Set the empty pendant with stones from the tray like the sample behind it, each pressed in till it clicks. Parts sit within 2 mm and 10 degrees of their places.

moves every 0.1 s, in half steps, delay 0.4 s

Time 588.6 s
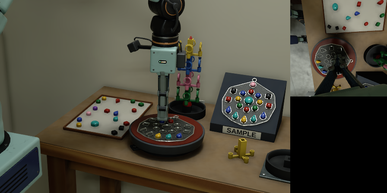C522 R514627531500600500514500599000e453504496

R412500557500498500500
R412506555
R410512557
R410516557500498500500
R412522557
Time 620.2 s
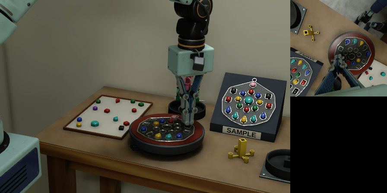C522 R530627526500600500407500462000e475505481

R421488546500490500500
R419500546500490500500
R421512546500490500500
R423520546500490500500
R423534540500490502500
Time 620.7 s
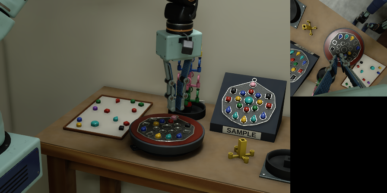C522 R520618532500600500410500457018e468499481

R430544539500488502500
R449550529500490500500
R464552520500492500500
R481542510500492500500
R494526503
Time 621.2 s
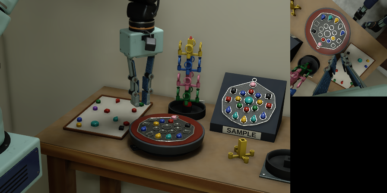C522 R498623544500600500414500449019e460499487

R498514500
R500504500
hold
hold
R500510500
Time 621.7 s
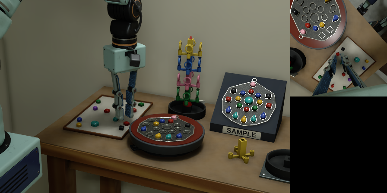C522 R489634549500600500418500442019e459504493

R500520500
R502518500
R502510500
hold
hold
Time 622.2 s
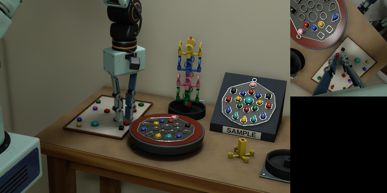C522 R489637549500600500418500442019e459506494

R498500500500498500490
hold
hold
hold
hold
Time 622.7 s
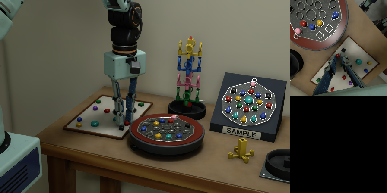C522 R489638549500600500418500442019e460506495

R500500500500502500496
hold
hold
R500490500
R502480500500498500500
R502466498500490500500
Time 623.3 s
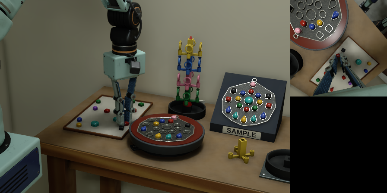C522 R489638549500600500418500442012e460506495

R505454494500482500500
R512440479500472502500
R524438462500466502500
R536456443500464502500
R543482432500462500500
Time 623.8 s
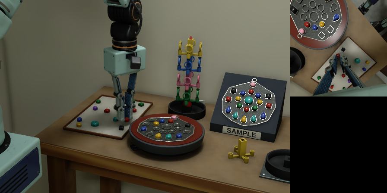C522 R489632549500600500421500438012e459502491

R539506438500464500500
R531518451500468500500
R521522468498474500500
R510520485500482500500
R503512494
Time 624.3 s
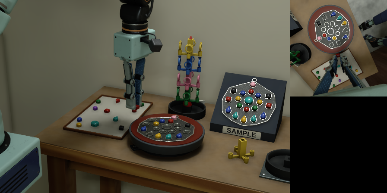C522 R498622535500600501446501416012e463495478

R500504498
hold
hold
R500508500
R500512500e499506512
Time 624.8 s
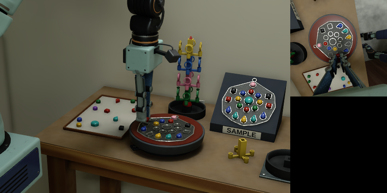C522 R502626529500600501461500408012e467496476

R500512500
R500506500498500500510
R500504500500500500507
hold
R500500500500500500500
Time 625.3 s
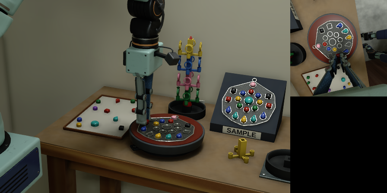C522 R502628529500600500461500408012e467497478

R500498500
R502490498
R504482498
R504486498500500500481
hold
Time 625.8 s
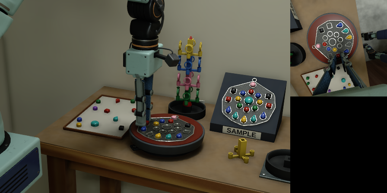C522 R502628529500600500461500408020e467497478

R500500500
hold
hold
hold
R500508500
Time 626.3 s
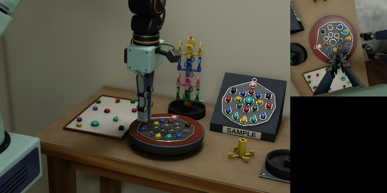C522 R503626529500600500461500408003e466496477

R500524500
R500528500
hold
hold
R500504500
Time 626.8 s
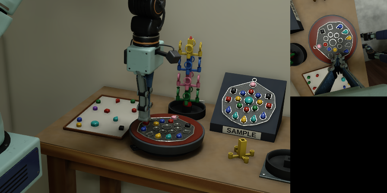C522 R502627529500600500461500408000e467496477

R498486502500500502515
R481474510500498500500
R458472522500494500500
R432488537500492500500
R414500549500490500500
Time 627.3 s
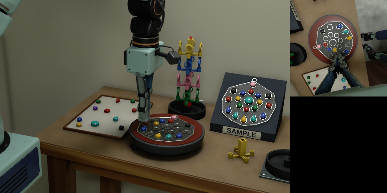C522 R502626529500600500461500408000e466496477

R406508553500488500500
R402514554500488500500
R406520551500488500500
R410526551500488500500
R425532542500490500500
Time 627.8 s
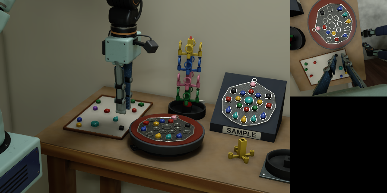C522 R486623538500600500467500405021e460494479

R440534534500492502500
R462532520502492502500
R483526510502494500500
R494514501
hold
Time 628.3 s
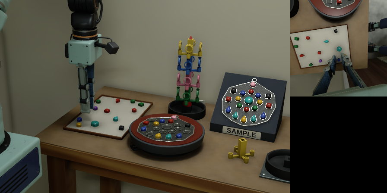C522 R463630551500600499478499403021e451497490

hold
hold
R500512500
R500522500
R500518500
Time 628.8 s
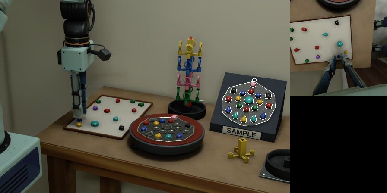C522 R459635553500600500481500402021e450501494

R500508500
R500502500
hold
R500500500500500500488
hold
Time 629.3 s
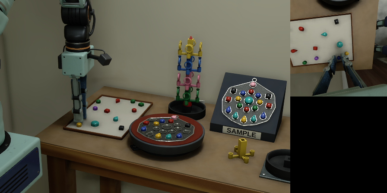C522 R459638553500600500481500402021e451502496

hold
hold
hold
hold
R500492500
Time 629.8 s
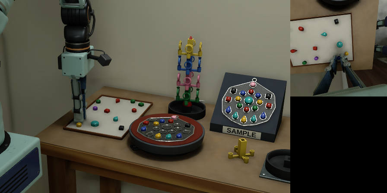C522 R459638553500600500481500402013e451503496

R502482498
R517470494500502500500
R535462488500504500500
R561462476500506502500
R582464468500506500500
R595468462498508500500
R596470462498508500500
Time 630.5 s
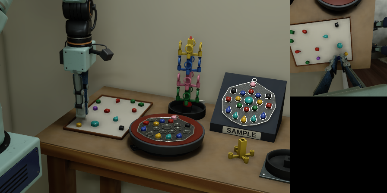C522 R462632552500600500479500402013e452499492

R598476462500508500500
R596480462500508500500
R599484460500508500500
R596488462500508500500
R601494460500508498500e532510485
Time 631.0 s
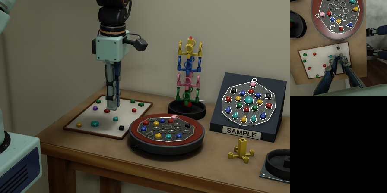C522 R484624543500600500473500404013e459496483

R595500462500508498500
R582512468500508498500
R565520475500508500500
R542526484
R519524494500502498500
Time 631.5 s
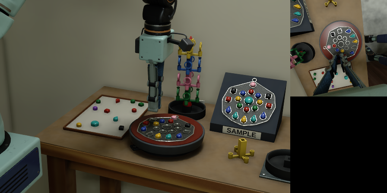C522 R512621532500600500466500406013e469497476

R504514498
hold
R500500498
hold
hold
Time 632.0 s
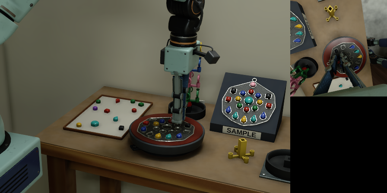C522 R524626527500600500462500408013e477503476

R500506500
R500512500
R500512500
R500508500500502500510
R500502500500502500508
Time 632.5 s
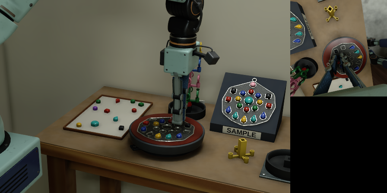C522 R524626527500600500462500408013e477503476

R500502500
hold
R500500500
R500492500
R500484500500500500479
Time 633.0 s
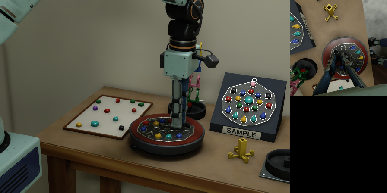C522 R524628527500600500461500408021e478504476

R500486500
hold
R500500500
R500504500
R500516500
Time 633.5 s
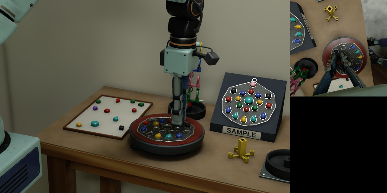C522 R524626527500600500461500408004e477503476

R500530500
R500526500
hold
hold
R500504500
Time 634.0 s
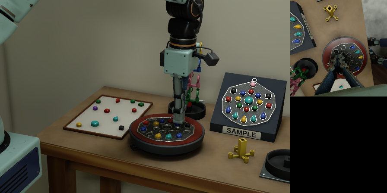C522 R524627527500600500461500408000e477503476

R498484502498500500515
R487470513
R471464529500498500500
R452474551
R439484568
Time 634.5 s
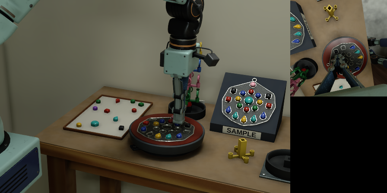C522 R524626527500600500461500408000e477503476

R430490577
R428496575
R430502573
R430504577
R428508577500498500500
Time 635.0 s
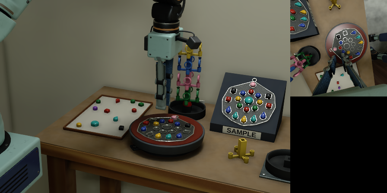C522 R513620540500600500462500408021e471501479

R430512573
R430514575
R430518573
R430526573
R434532570
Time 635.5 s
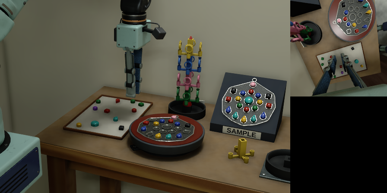C522 R493621560500600499462499407021e464505491

R448538557
R459540544502498500500
R477534526
R489526511
R498514502
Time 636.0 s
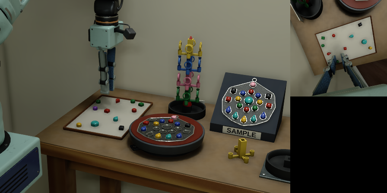C522 R473629581500600499462499407021e455518506

hold
hold
R500500500
R500502500
R500512500
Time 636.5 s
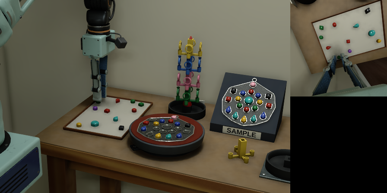C522 R470635585500600500463500407021e453523510

R500520500
R500516500
R500508500
hold
hold
R500500500500500500488
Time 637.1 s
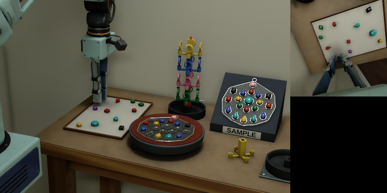C522 R470637585500600500463500407021e454524510

hold
hold
hold
hold
hold
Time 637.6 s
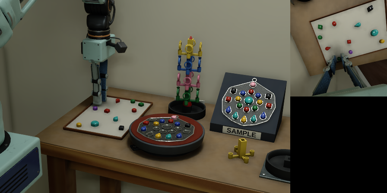C522 R470638585500600500463500407015e454524510

R500492500
R502482498500502500500
R509472487500508500500
R519466470500516500500
R533462449500526500500
R544462430498532500500
R549466421498536500500
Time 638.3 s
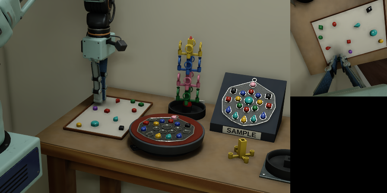C522 R470636585500600500463500407013e454523510

R551470419498536500500
R551476419498536502500
R553480419498536502500
R551482419498534500500e502464460
R553484415498536500500e500466460
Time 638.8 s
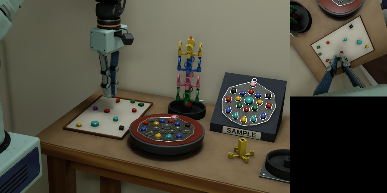C522 R479626570500600501441501420013e456509499

R553488415498536500500
R553494417500536500500
R553498417500536500500
R551504419498536500500
R542516430498534500500
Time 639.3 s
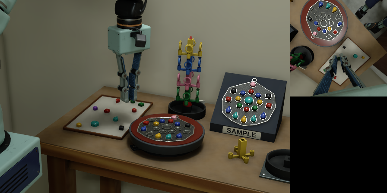C522 R495620545500600500415500447013e458497485

R534524445498530500500
R522526466498524500500
R512524485500516498500
R502514496500506498500
hold
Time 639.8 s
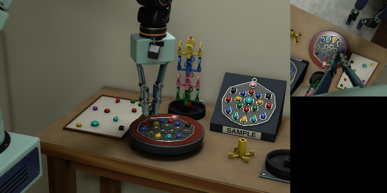C522 R508622524500600500402500478013e462494478

hold
hold
R502506500
R502512500
R500512500
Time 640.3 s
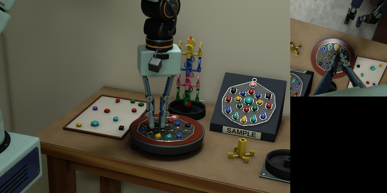C522 R510626520500600500401500487013e463495479

R500506500500500500510
R500502500500500500508
hold
hold
R500500500
R500492502
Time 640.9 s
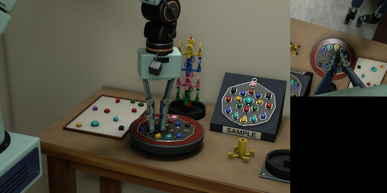C522 R510628520500600500401500487014e464496479

R500484502500500500479
hold
R500496500
hold
R500502500
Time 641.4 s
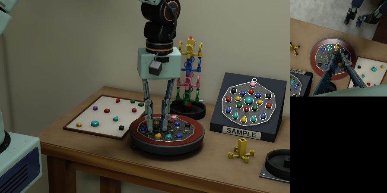C522 R510628520500600500401500487021e464496479

R500516500
R500530500
R500524500
R500524500
hold
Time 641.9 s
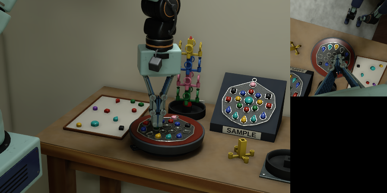C522 R510626521500600500401500487000e463495479

hold
R500504500
R498486502498502502515
R481474508498506500500
R460470516500508498500
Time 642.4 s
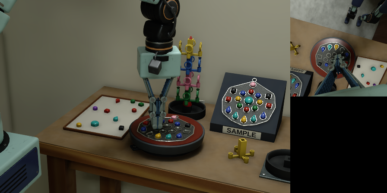C522 R510627521500600501401500487000e464496479

R435482529500514500500
R418494538500520500500
R409502541500520500500
R407506543500520500500
R409510543500522500500
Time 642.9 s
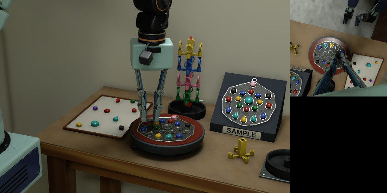C522 R502622524500600500400500494021e457492479

R409516541500522502500
R409522541500522502500
R415528539500520500500
R428534533500518500500
R443534524500518500500
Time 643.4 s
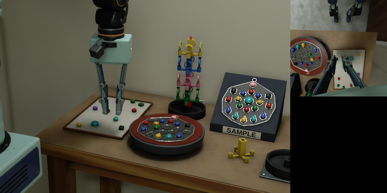C522 R479624535501600500401501513021e447491483

R466532515500514502500
R485524508502508502500
R496514504502504500500
hold
hold
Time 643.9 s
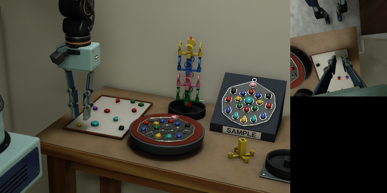C522 R460632544501600499405501530021e436495492

hold
R500510500
R500520500
R500518500
R500508500
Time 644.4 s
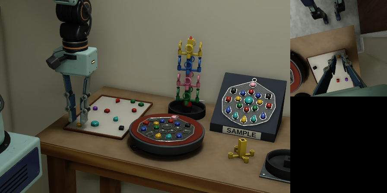C522 R459635544500600500406500533021e436497494

hold
R500502500500500500488
hold
R500500500
hold
